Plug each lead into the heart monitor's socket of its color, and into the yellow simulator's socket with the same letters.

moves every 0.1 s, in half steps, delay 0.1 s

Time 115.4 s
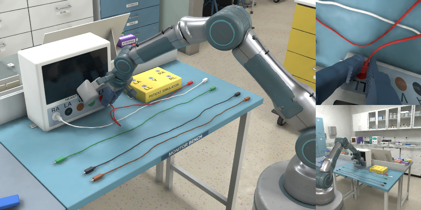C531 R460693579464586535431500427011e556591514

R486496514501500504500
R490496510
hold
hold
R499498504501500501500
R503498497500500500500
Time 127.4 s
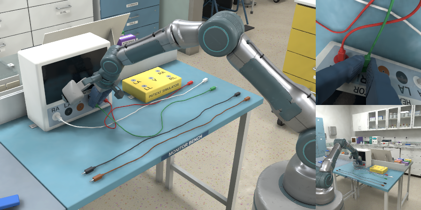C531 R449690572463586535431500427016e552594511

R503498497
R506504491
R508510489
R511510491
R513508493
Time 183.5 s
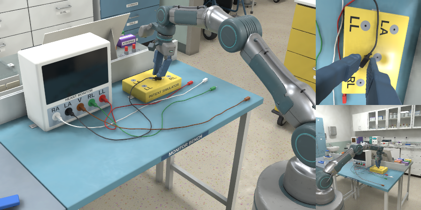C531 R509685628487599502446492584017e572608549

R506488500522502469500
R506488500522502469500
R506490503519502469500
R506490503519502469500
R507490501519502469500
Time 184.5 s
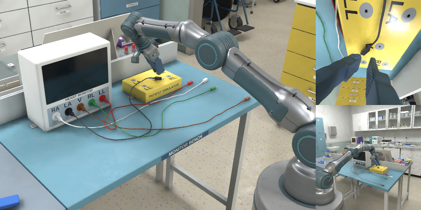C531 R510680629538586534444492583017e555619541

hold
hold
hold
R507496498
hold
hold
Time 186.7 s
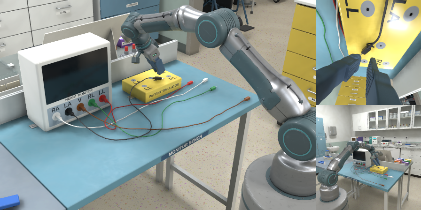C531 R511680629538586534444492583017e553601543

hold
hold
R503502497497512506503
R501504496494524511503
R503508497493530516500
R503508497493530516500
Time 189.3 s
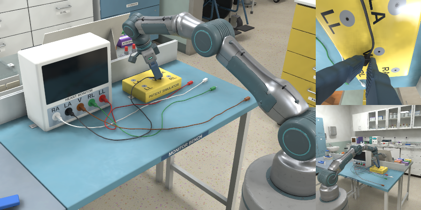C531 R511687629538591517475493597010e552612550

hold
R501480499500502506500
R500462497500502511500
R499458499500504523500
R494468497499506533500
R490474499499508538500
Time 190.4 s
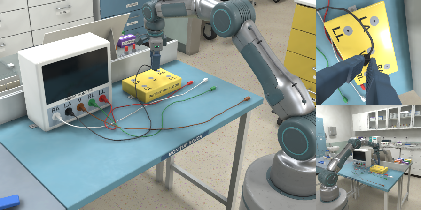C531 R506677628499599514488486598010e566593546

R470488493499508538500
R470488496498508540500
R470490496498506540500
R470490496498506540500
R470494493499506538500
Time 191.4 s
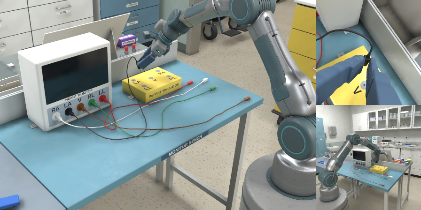C531 R490674626439577516510487599010e577583543

R483512497499508538500
R487514499498508537500
R493518499499506530500
R497520500500502520500
R500510500502502510500
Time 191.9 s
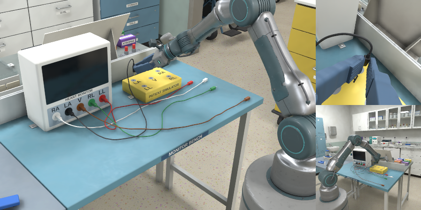C531 R486679626419555520519494598010e578586547

hold
R501496499
hold
hold
hold
R499496499
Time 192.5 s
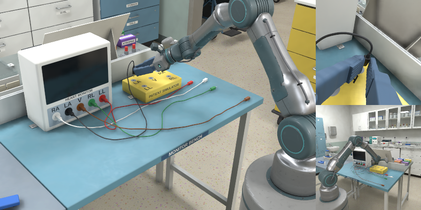C531 R486680626417552521521494598010e578588548

hold
hold
hold
R501500499
R501504499
R501508499499498501500
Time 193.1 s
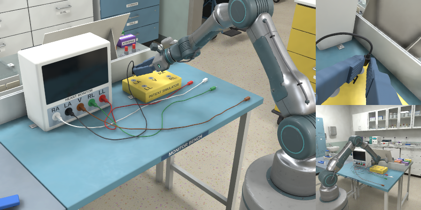C531 R486681626417552521521494598010e577588548

R503508497
R503508497
R501508496
R500510497
R501510499
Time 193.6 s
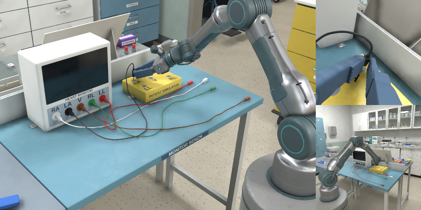C531 R486684626417551520520495598010e577589550

R501510499
R501508499
R501510499
R501510499
hold
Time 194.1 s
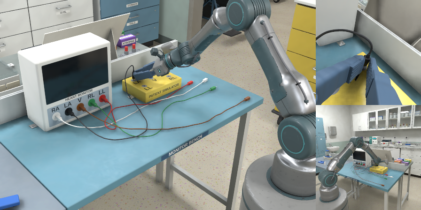C531 R486686626416551520520495598010e576591551

hold
R501506499
R501508499
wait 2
R501502499500500500500
R501498499500500500510
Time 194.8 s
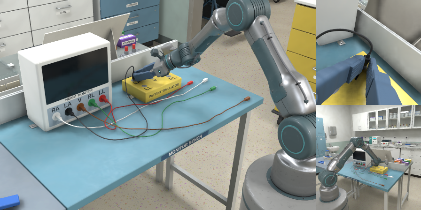C531 R486686626416551520520495598009e576591551

R500496497500500500507
R500496497
hold
hold
R497492500
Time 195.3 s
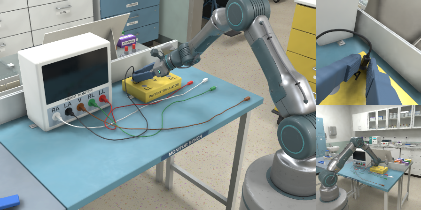C531 R486686626416550519520495598017e576591551

R492486500
R487482499
R487484496
R491490497
R499494499
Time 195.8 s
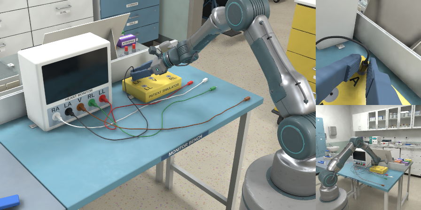C531 R483684626416551519520495598017e576591550

hold
R501496499500500500483
hold
R501498499
hold
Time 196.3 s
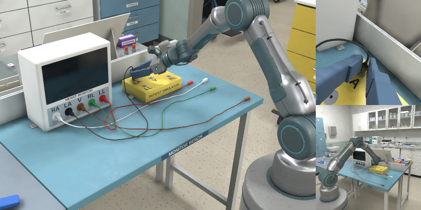C531 R483683626416551519520495598012e575590550

hold
R503504497
R503512497
R503524497
R503532497
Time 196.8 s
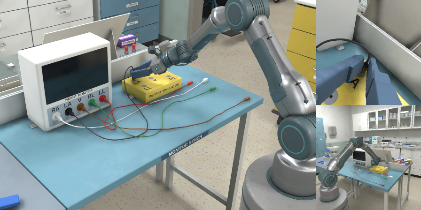C531 R483684626416550520520495598011e575591550

R501532499
hold
hold
hold
R501510499500500500500
R501498499
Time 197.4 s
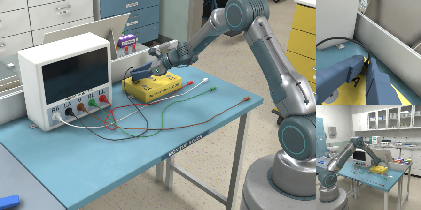C531 R483685626415549519519495598011e575592551

R501496499500500500500
hold
hold
R501496499500500500510
R501496499500500500506
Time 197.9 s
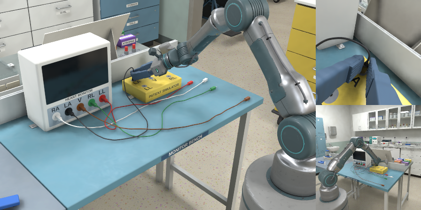C531 R483685626415549519519495598011e575592551

hold
hold
hold
hold
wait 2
R521484495
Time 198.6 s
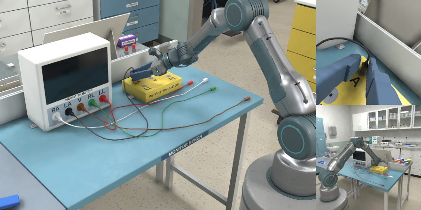C531 R483685626415549519519495598017e575591551

R544474492503498497500
R556470491508492486500
R554478491510488473500
R549484498511484466500
R548488502512484464500
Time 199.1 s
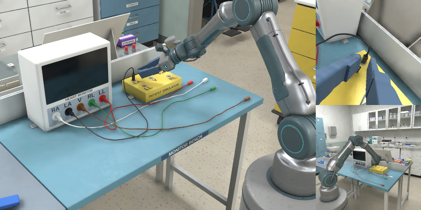C531 R493680624419556517514490598017e581585547

R547496509515484464500
R547498512514484466500
R547502515512484464500
R547504518512484464500
R547504518515484464500
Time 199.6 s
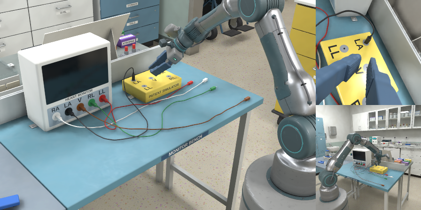C531 R505680627437577514494477597017e584582545

R548506519515484464500
R546504519514484463500
R546504519512484464500
R546504519514484466500
R548504519514484466500
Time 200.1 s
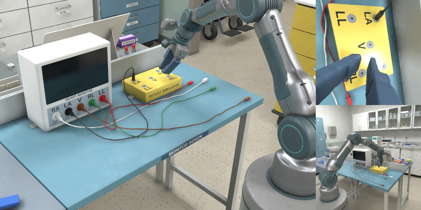C531 R516681632462591517471471591017e582583545

R548502519514484463500
R547502521515486464500
R547500521515486464500
R547500521514484466500
R547500521512484464500
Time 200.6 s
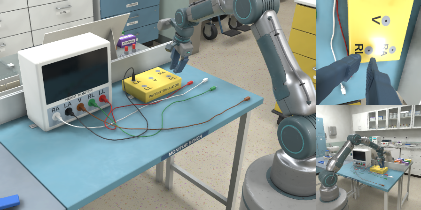C531 R528682638488596524450473582017e580584545

R547502521514484466500
R546506522515484464500
R544510521515484464500
R540516519512484464500
R536520515512486467500
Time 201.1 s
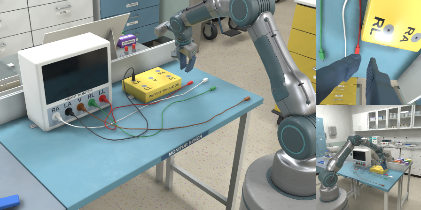C531 R540684644513593536431482570017e577586546

R524526510511490474500
R513528504508494483500
R506516500
R503504500501498499500
hold
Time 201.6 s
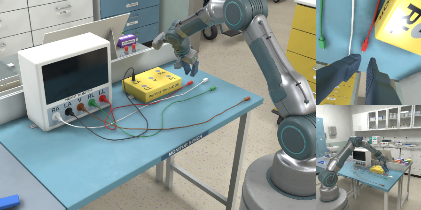C531 R545690646527586544423492563017e574589548

R501498499500500500500
R501502496
R503516491501506499500
R504530487501510499500
R504536490
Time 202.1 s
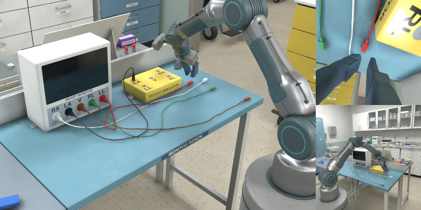C531 R545692646528585544424492564017e573590548

R503530497
R501522499
R501516499
R501510499
R501508499
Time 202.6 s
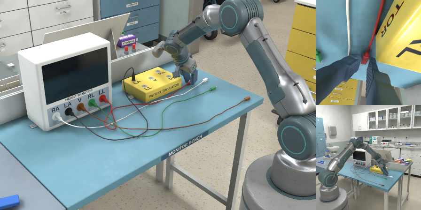C531 R545699645530585543426492566017e571593550

R501504499
hold
R501502499499500499483
hold
hold
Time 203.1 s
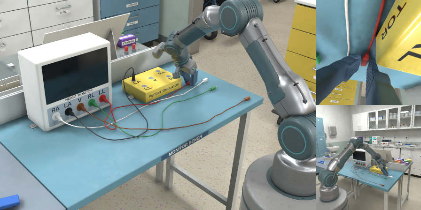C531 R545700645530585543426492566017e571594550

hold
hold
hold
R500482497499502507500
R499460496496506513500
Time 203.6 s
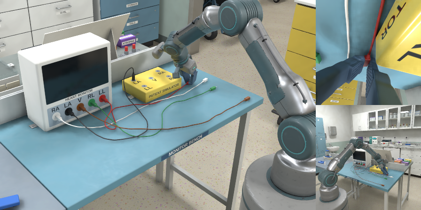C531 R545700645530585543426493566010e571594550

R497442494493510521500
R494444492489514528500
R490446490488516533500
R484448487489516534500
R476450482489514534500
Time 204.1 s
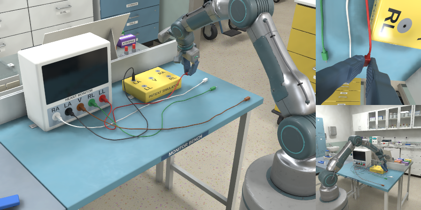C531 R543688643514593534436482575010e577587547

R473454479488514536500
R467460476486514534500
R463464472486516534500
R459470468489516534500
R456474468489514534500
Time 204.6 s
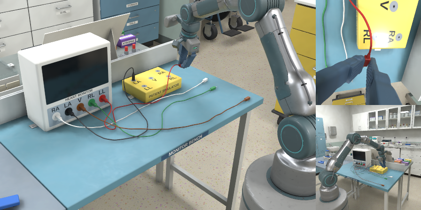C531 R535677638489597524455474585010e583581544

R454482467489514534500
R453486468488514536500
R453490465486516534500
R453490465486514534500
R453492465489514534500
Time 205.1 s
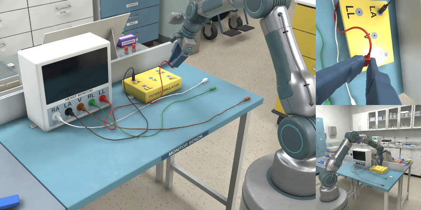C531 R523674630463591517476473593010e586578540

R453492465489514534500
R453492465488516536500
R451492467488516536500
R453490468489514534500
R453492468489514534500
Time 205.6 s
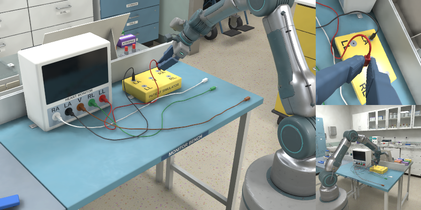C531 R510673621440578516497478597010e588575537

R454498467488514536500
R456506468488516536500
R461518474488516536500
R471528481489514534500
R484532490493510524500
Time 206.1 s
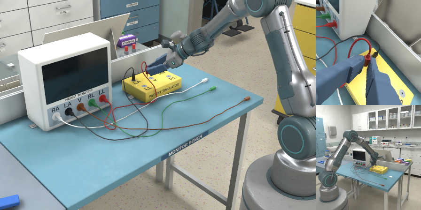C531 R499675614421559519516490598010e586576537

R494528497496506516500
R499514499
R501504499499502501500
hold
hold
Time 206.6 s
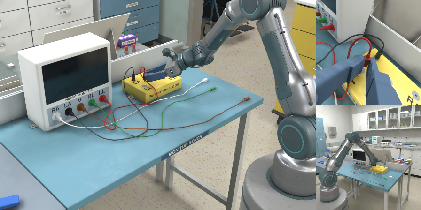C531 R497680613417552520521494598010e584579541

hold
R501502499
R503506497
R503510497501500501500
R501508499
R501508499
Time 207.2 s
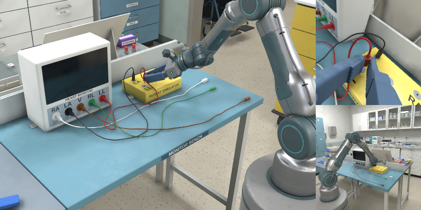C531 R497682613417552521521494598010e583580542

R501506499
R501506499
R501506499
R501506499
R500506497
